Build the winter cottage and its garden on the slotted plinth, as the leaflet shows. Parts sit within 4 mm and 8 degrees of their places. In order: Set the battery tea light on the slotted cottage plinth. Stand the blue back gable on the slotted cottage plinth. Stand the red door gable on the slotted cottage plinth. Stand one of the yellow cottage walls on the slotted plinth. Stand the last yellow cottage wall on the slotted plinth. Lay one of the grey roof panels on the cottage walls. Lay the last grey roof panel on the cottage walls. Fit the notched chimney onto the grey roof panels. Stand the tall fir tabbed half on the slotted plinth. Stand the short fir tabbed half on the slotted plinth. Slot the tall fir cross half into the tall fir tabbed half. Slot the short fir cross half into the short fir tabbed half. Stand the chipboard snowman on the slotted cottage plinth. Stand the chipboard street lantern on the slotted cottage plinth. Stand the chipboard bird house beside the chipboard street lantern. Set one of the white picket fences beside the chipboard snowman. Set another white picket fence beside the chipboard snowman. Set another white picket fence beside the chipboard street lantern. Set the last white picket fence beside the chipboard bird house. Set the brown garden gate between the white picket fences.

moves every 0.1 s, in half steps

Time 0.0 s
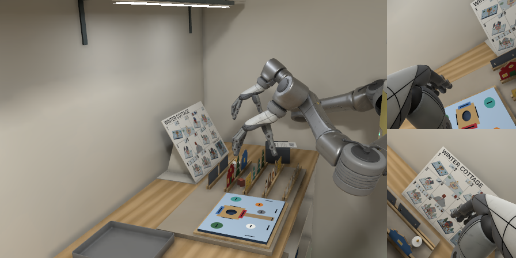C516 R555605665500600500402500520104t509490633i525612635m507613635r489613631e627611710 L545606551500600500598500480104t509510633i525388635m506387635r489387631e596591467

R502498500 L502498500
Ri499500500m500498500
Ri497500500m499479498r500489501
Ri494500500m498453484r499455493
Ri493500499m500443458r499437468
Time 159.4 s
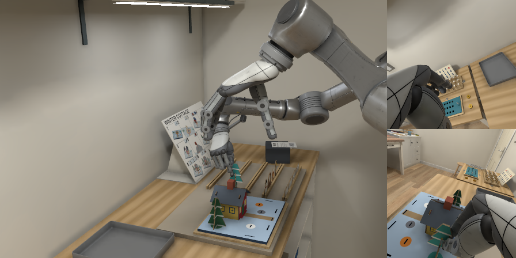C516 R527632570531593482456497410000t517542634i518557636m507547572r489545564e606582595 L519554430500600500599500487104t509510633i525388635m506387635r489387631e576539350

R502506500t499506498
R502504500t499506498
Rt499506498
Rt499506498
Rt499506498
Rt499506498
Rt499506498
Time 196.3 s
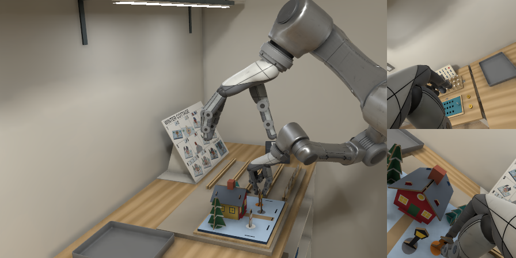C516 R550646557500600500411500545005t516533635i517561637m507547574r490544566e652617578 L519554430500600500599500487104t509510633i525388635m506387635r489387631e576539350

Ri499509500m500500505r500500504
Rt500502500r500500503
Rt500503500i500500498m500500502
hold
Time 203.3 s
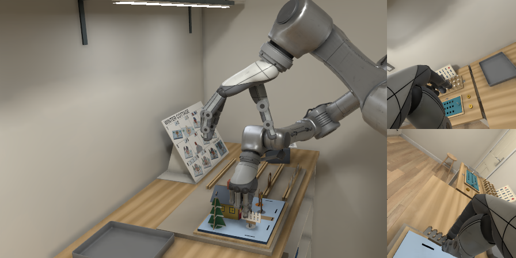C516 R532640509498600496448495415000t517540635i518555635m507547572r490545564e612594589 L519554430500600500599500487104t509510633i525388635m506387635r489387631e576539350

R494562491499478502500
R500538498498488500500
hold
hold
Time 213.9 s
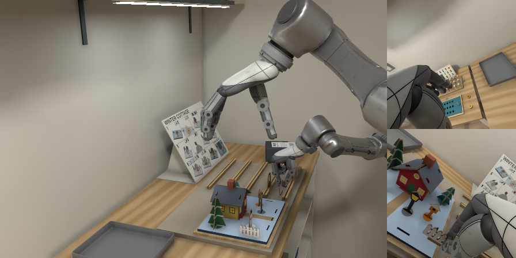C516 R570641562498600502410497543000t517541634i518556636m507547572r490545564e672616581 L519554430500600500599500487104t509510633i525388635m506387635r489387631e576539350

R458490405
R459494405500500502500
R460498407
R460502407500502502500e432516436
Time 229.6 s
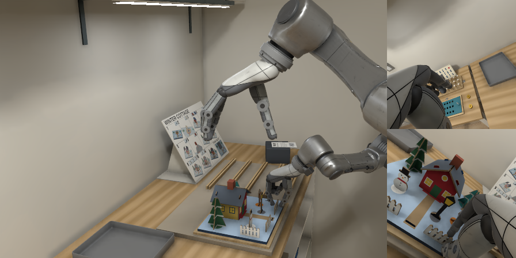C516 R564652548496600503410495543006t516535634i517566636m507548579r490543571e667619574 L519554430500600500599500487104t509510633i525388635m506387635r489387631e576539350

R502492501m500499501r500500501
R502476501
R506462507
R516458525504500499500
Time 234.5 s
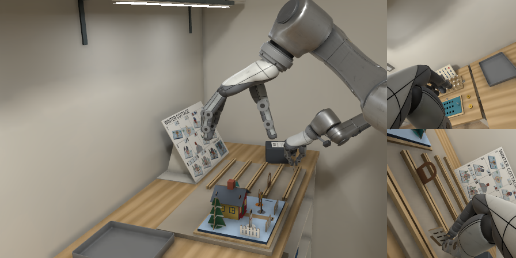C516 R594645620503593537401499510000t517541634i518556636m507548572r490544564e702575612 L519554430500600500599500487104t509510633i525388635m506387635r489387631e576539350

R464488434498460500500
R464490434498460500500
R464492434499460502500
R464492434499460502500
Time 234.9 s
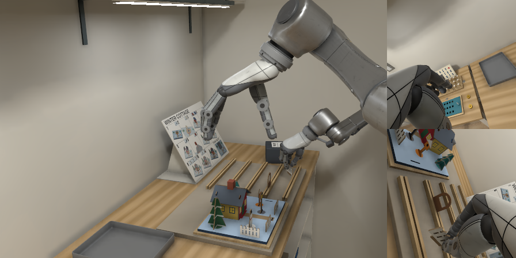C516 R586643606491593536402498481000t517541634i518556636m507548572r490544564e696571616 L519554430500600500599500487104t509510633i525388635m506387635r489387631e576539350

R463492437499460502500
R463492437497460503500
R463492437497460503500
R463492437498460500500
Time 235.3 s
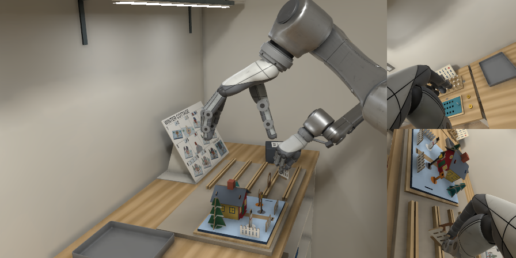C516 R577642593480593532411497454000t517541634i518556636m507548572r490544564e687568620 L519554430500600500599500487104t509510633i525388635m506387635r489387631e576539350

R462494435498460500500
R462496435499460502500
R463496437499460502500
R463498437498460500500
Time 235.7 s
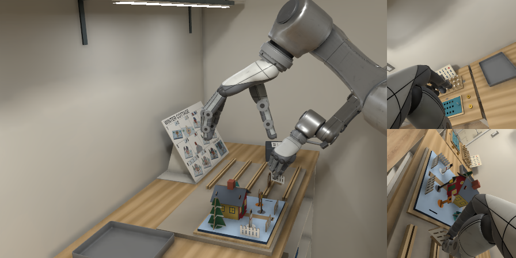C516 R569641579471593525428496430000t517541634i518556636m507548572r490544564e674566624 L519554430500600500599500487104t509510633i525388635m506387635r489387631e576539350

R463500437498460500500
R463506437497460503500
R464512441497462503500
R471526455498468500500
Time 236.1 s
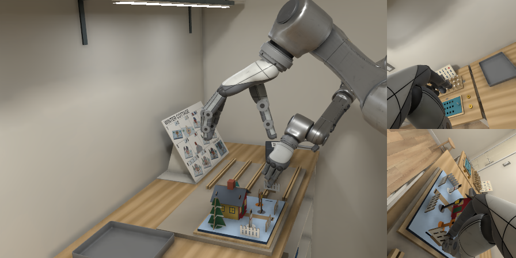C516 R560644566465592515450495413000t517541634i518556636m507548572r490544564e658563625 L519554430500600500599500487104t509510633i525388635m506387635r489387631e576539350

R483534471500474500500
R492524485
hold
hold
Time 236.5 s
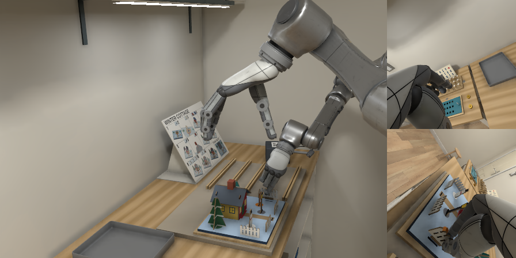C516 R559648563464592512458495410000t517541634i518556636m507548572r490544564e651563625 L519554430500600500599500487104t509510633i525388635m506387635r489387631e576539350

hold
R501502498
R500506498
R500506498
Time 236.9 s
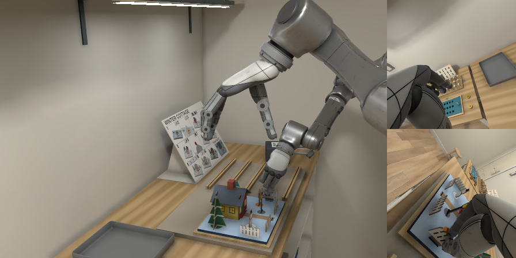C516 R558649563464592512458495410000t517541634i518556636m507548572r490544564e651564624 L519554430500600500599500487104t509510633i525388635m506387635r489387631e576539350

R502504500
R502504500
R502504500
R502504500
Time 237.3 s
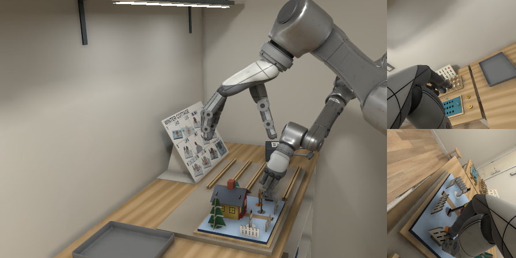C516 R558650563464592512458495410000t517541634i518556636m507548572r490544564e650565624 L519554430500600500599500487104t509510633i525388635m506387635r489387631e576539350

R502504500
hold
hold
hold
R502502500i501496499r499501500
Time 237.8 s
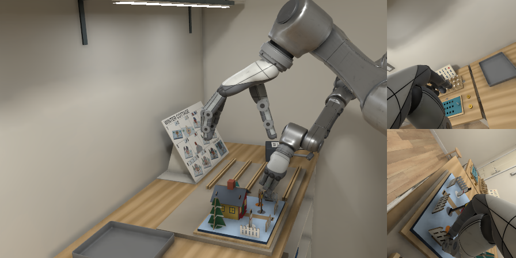C516 R558651563464592512458495410000t517541634i518556636m507548572r490544564e650565624 L519554430500600500599500487104t509510633i525388635m506387635r489387631e576539350

R502506500i500497499m500499500
Rt500504499m500499501r500500501
Rt500503499i500498499
Rt500501500i500499500m500501500
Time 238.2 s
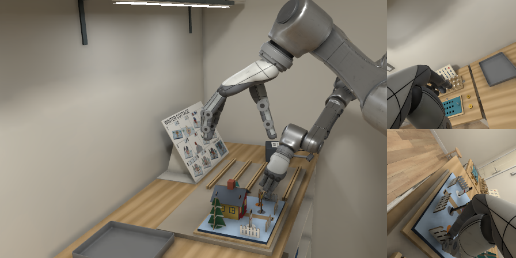C516 R558652563464592512458495410000t517541634i518557636m507547573r489545565e650566624 L519554430500600500599500487104t509510633i525388635m506387635r489387631e576539350

Rt500499500i501500500r500500499
Ri501500500
Rt500499500i500501500
Rt500499500
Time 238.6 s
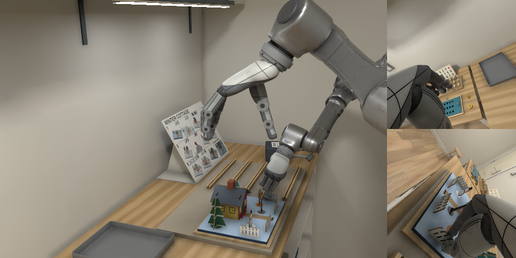C516 R558652563464592512458495410000t517540634i518559636m507548572r489545564e650566624 L519554430500600500599500487104t509510633i525388635m506387635r489387631e576539350

Rt499497500i499503500
Rt499495500i499507500m500499502r500500502
Rm500499505r500499505
Rt500498500m500499505r500499506
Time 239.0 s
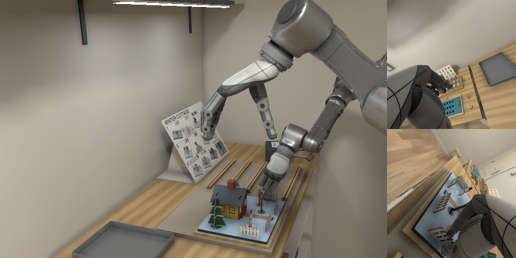C516 R558652563464592512458495410004t516536634i517564636m507547575r489544566e650566624 L519554430500600500599500487104t509510633i525388635m506387635r489387631e576539350

Ri500502500m500499504
Rm500500502r500500502
Rm500500502r500500501
Rr500500501
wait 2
R509480496
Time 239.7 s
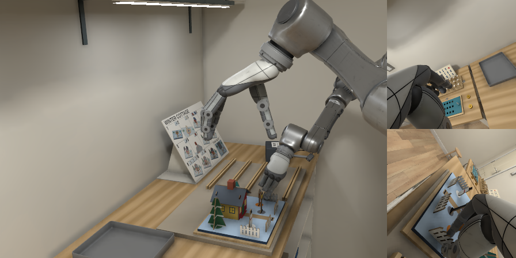C516 R558652563464592512458495410005t516535634i517566636m507547580r489544571e650566624 L519554430500600500599500487104t509510633i525388635m506387635r489387631e576539350

R517464494
R518460498498508499500
R515466503495520497500
R511474512493528497500
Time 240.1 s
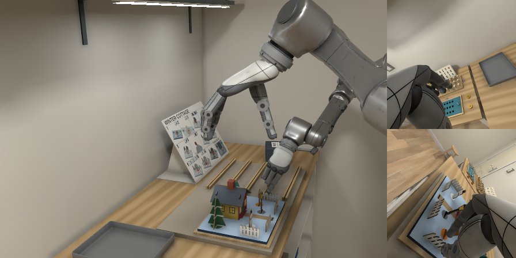C516 R561645563466593512452494413005t516535634i517566636m507547580r489544571e655564625 L519554430500600500599500487104t509510633i525388635m506387635r489387631e576539350

R508480519491534498500
R505484523491536496500
R506486525491536496500
R504488528491536496500
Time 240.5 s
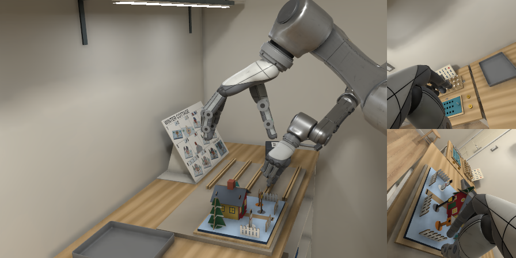C516 R563641568472595514431490428005t516535634i517566636m507547580r489544571e664569623 L519554430500600500599500487104t509510633i525388635m506387635r489387631e576539350

R504488528491536498500
R505490530491536498500
R507490529493538496500
R506490527493536496500
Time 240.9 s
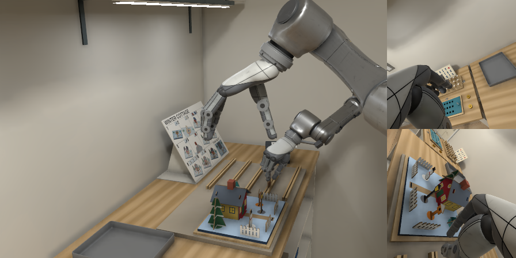C516 R564640574478596514416488447005t516535634i517566636m507547580r489544571e671574621 L519554430500600500599500487104t509510633i525388635m506387635r489387631e576539350

R504490528491536496500
R502492528491536498500
R503492530493536497500
R505492530493536496500
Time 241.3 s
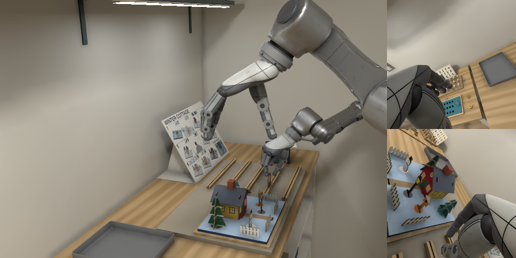C516 R565638581485598512404488476005t516535634i517566636m507547580r489544571e676579617 L519554430500600500599500487104t509510633i525388635m506387635r489387631e576539350

R505492530493536496500
R504492528491536496500
R504494528491536496500
R505496530493536496500
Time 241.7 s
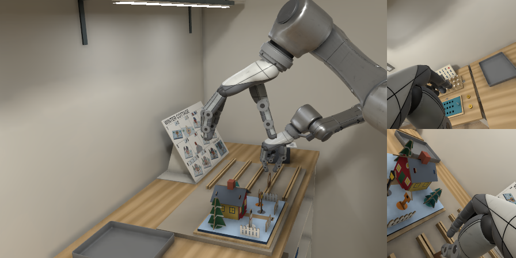C516 R565637587491599508400491503005t516535634i517566636m507547580r489544571e678584614 L519554430500600500599500487104t509510633i525388635m506387635r489387631e576539350

R503496530493536496500
R503498530493536496500
R504502528493536496500
R503512522493530497500e492522485
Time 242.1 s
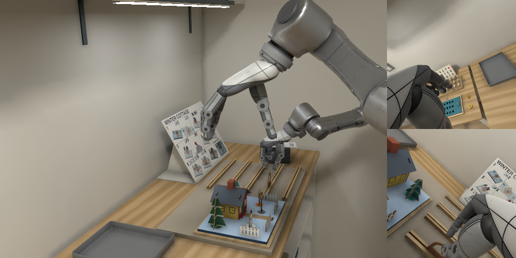C516 R566637594496600503405495530005t516535634i517566636m507547580r489544571e678589611 L519554430500600500599500487104t509510633i525388635m506387635r489387631e576539350

R501520512496522499500e492520485
R501514506498512499500e493514489
R502504501
hold
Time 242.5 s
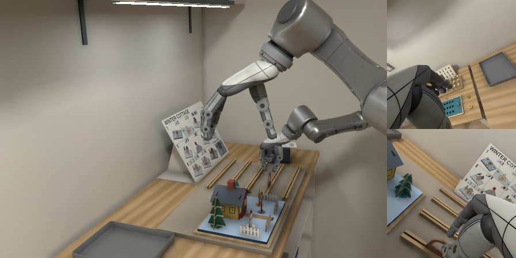C516 R566640596497600501408497540005t516535634i517566636m507547580r489544571e677591609 L519554430500600500599500487104t509510633i525388635m506387635r489387631e576539350

hold
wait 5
R500506502500502498500
R499514502499502496500t500502500i500497500
R499518502499500496500t501505500i500493500
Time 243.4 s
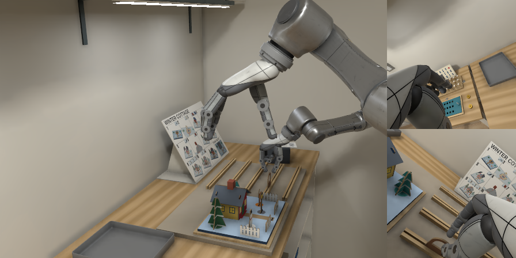C516 R566642596499600500409499541004t516536634i517565636m507547580r489544571e676592608 L519554430500600500599500487104t509510633i525388635m506387635r489387631e576539350

R500518500
R502510500t501504500i501493499
Rt501504500i501495499
Rt501504500
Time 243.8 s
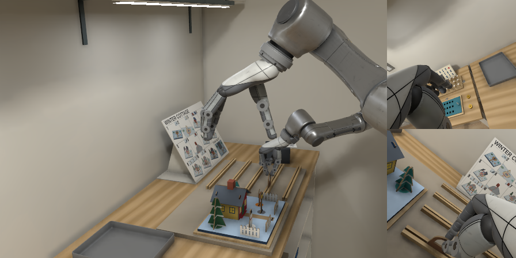C516 R566644596500600500408499540000t517540634i518558636m507547580r489544571e676593608 L519554430500600500599500487104t509510633i525388635m506387635r489387631e576539350

Rt500502499i500497499
Rt500505498i501494498m500500497r500500497
Rt500504498
R502494500t500506498i501493498m500500496r500500497
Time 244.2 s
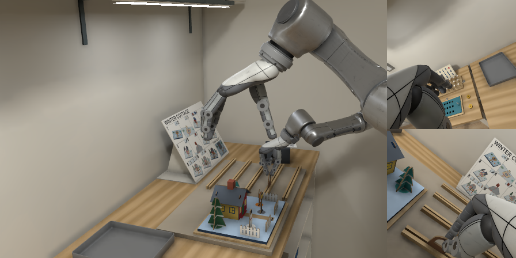C516 R566644596500600500408499540000t517541634i518557636m507547577r489544569e676593608 L519554430500600500599500487104t509510633i525388635m506387635r489387631e576539350

R502480500t500506498m500500497r500500497
R501460498i501494498m500500497r500500497
R500436490t500506498m500500497r500501497
R498424476500502500500
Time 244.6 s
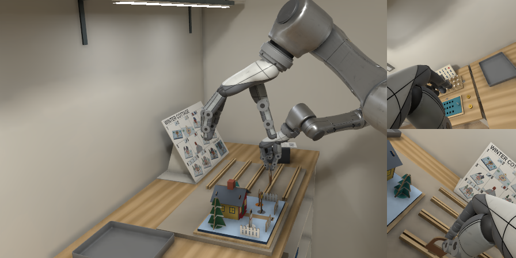C516 R566636595499600500408499540000t517541634i518556636m507547573r489544565e675590610 L519554430500600500599500487104t509510633i525388635m506387635r489387631e576539350

R494432448e463496507
R490450420e449516493
R488464404500500502500e437532478
R487474398
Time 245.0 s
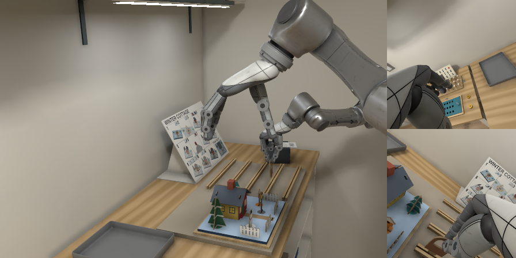C516 R564625581498600501409498541000t517541634i518556636m507547572r489545564e666593609 L519554430500600500599500487104t509510633i525388635m506387635r489387631e576539350

R487480398
R487480398500502500500
R487480398
R486480396500500502500
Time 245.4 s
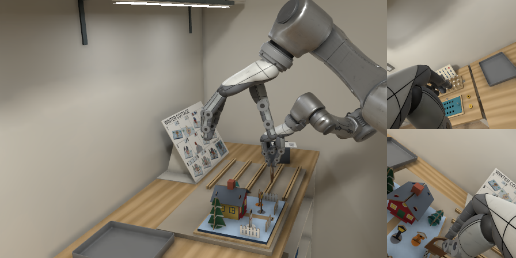C516 R560621559498600501409497542000t517541634i518556636m507547572r489545564e651602598 L519554430500600500599500487104t509510633i525388635m506387635r489387631e576539350

R487480398500500502500e418532437
R487484400e419526435
R489502406500502500500e435524433
R489528416e461526437
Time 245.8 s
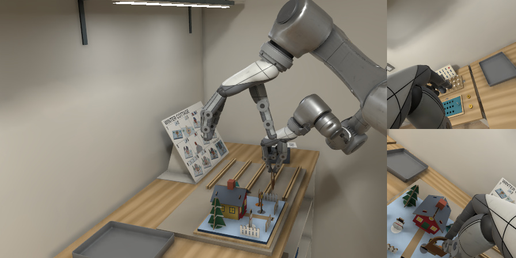C516 R557619538497600502410496543000t517541634i518556636m507547572r489545564e635609585 L519554430500600500599500487104t509510633i525388635m506387635r489387631e576539350

R494562448500500502500e500522465
R499586480500500502500e530518489
R504582499e537512502
R505564503
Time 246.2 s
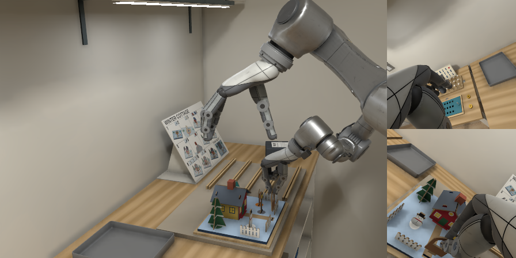C516 R556634531496600503410495544000t517541634i518556636m507547572r489545564e638613580 L519554430500600500599500487104t509510633i525388635m506387635r489387631e576539350

R503534505
R503512503
R502500501
hold
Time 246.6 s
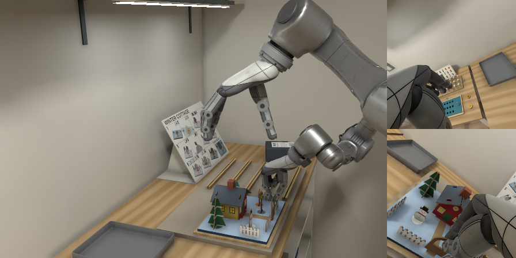C516 R556639531496600503410495544000t517541634i518556636m507547572r489545564e641613580 L519554430500600500599500487104t509510633i525388635m506387635r489387631e576539350

hold
R502502501501502506500
R504506501502504510500
hold
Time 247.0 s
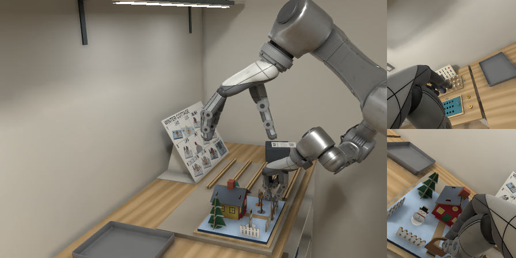C516 R556639531492600504411491545000t517541634i518556636m507547572r489545564e642614580 L519554430500600500599500487104t509510633i525388635m506387635r489387631e576539350

R502500501500502502500
hold
hold
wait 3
R505500503
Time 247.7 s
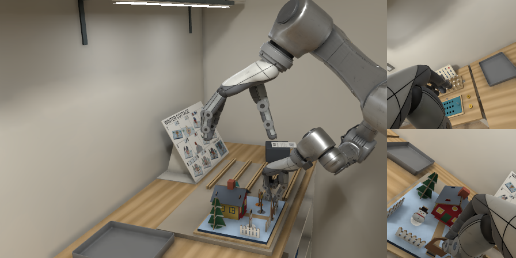C516 R556639531492600504411491545000t517541634i518556636m507547572r489545564e642614580 L519554430500600500599500487104t509510633i525388635m506387635r489387631e576539350

hold
R502498501
hold
hold
R502500500
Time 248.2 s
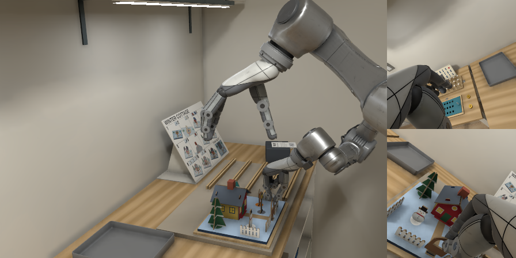C516 R556639531492600504411491545000t517541634i518556636m507547572r489545564e643614580 L519554430500600500599500487104t509510633i525388635m506387635r489387631e576539350

R502502500
hold
R500504502
R500506502
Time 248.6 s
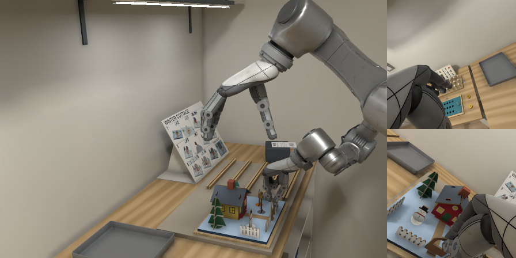C516 R556640531492600504411491545000t517541634i518556636m507547572r489545564e643614580 L519554430500600500599500487104t509510633i525388635m506387635r489387631e576539350

R502506501
R502504500
hold
hold
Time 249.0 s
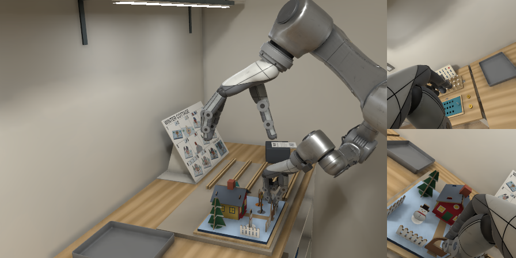C516 R556641531492600504411491545000t517541634i518556636m507547572r489545564e643614579 L519554430500600500599500487104t509510633i525388635m506387635r489387631e576539350

R502498501
hold
R502504501t501504499i501495498m500501500
R504506501
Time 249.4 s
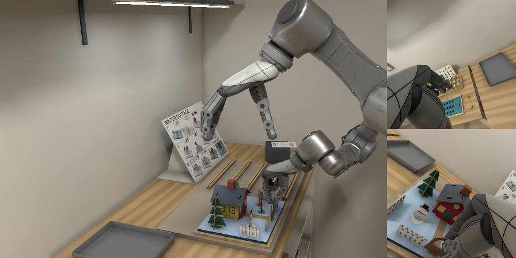C516 R556642531492600504411491545000t517541634i518556635m507548572r489545564e643614579 L519554430500600500599500487104t509510633i525388635m506387635r489387631e576539350

R504504501t501503500i500496499m500500501r500500501
Rt501502499i500497499
Rt500501500i500499500
Rt500500499i501500500m500500499r500500499
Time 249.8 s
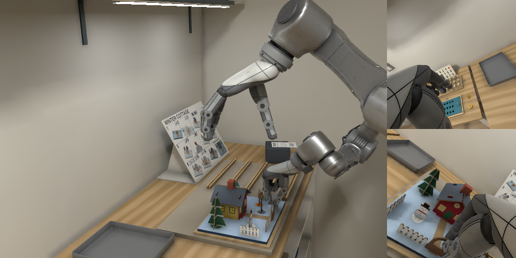C516 R556642531492600504411491545000t517540634i518557636m507547573r489545565e644615579 L519554430500600500599500487104t509510633i525388635m506387635r489387631e576539350

Ri500501500
Rt500499500
Rt500499500i500501499
Rt500497500i500503499
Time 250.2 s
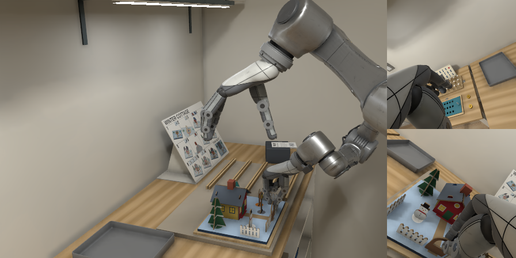C516 R556642531492600504411491545000t517539634i518558635m507547572r489545564e644615579 L519554430500600500599500487104t509510633i525388635m506387635r489387631e576539350

Rt499495500i499507500m500500502r500499502
Rm500499504r500499505
Rt500498500m500498504r500499505
Ri499502500m500499504r500500504
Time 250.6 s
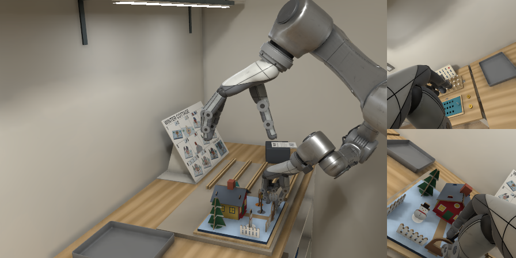C516 R556642531492600504411491545004t516535634i517564635m507546576r489543569e644615579 L519554430500600500599500487104t509510633i525388635m506387635r489387631e576539350

hold
Rm500501502r500500502
Rm500501502
hold
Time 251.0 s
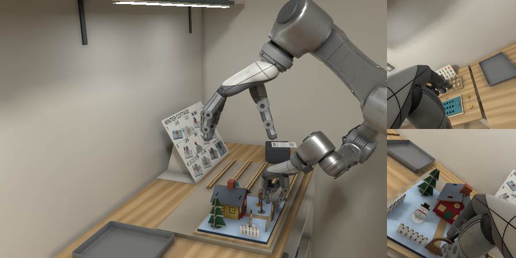C516 R556642531492600504411491545005t516535634i517565635m507547579r489543571e644615579 L519554430500600500599500487104t509510633i525388635m506387635r489387631e576539350

hold
hold
hold
hold
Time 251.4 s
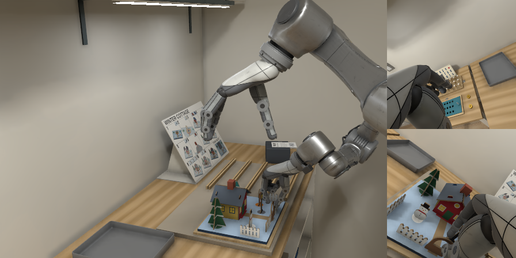C516 R556642531492600504411491545005t516535634i517565635m507547580r489543571e644615579 L519554430500600500599500487104t509510633i525388635m506387635r489387631e576539350

R502482500
R502464501e482494502
R505442503e477490505
R510430506t500498500i500503500e474490504
